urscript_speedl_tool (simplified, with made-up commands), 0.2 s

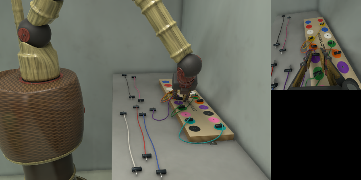R 200 414 956, 6 71 70, 100 0 -9, 29. Base. Camera 475, 0 37 93, 100 0 0

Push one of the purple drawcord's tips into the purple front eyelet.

speedl(in_tool([-0.010, 0.000, -0.009, 0.01, -0.66, 0.02]), a=5)
rq_move(204)
set_base([0.000, 0.000, 0.00])
